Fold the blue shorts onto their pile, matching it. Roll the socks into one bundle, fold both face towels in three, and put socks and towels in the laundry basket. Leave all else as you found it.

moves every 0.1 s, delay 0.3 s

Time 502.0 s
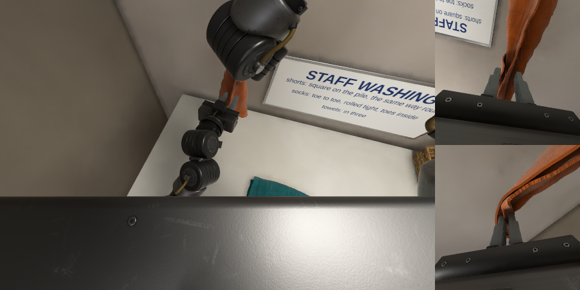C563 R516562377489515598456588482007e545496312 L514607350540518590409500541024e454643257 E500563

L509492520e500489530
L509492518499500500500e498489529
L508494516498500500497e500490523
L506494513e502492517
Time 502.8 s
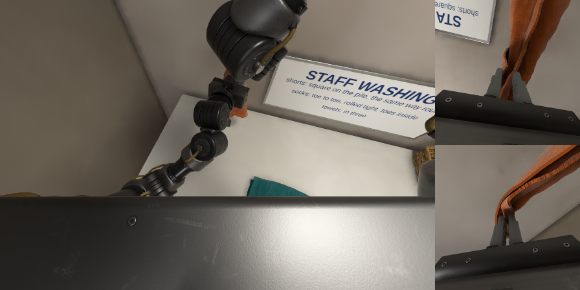C563 R516562377489515598456588482007e545496312 L520602364540522589409500541021e454636278 E500563

L500500500
hold
hold
hold
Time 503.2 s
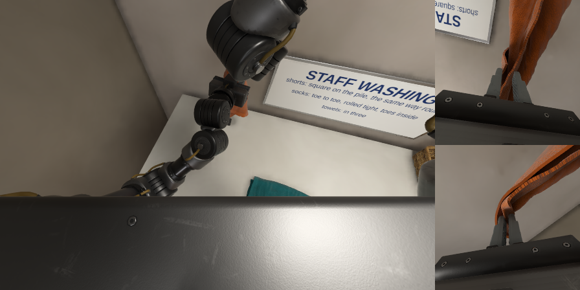C563 R516562377489515598456588482007e545496313 L520602364540522589409500541021e454636278 E500563

hold
hold
hold
L502502500
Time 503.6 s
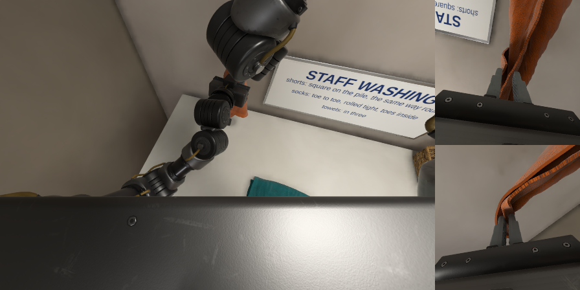C563 R516562377489515598456588482007e545496312 L520602364540522589409500541021e454636278 E500563

L503504501
L504505501
L503504501
L503504502
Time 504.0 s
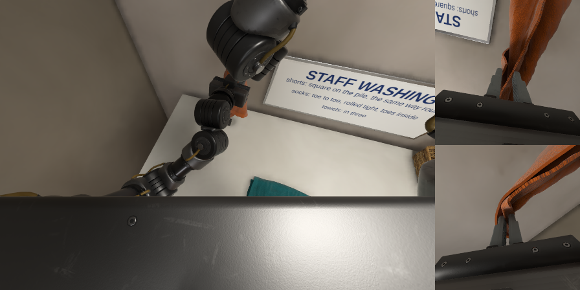C563 R516562377489515598456588482007e545496312 L521603364540522589409500541021e455636278 E500563

L503503504
L503502506
L503501506
L503501507
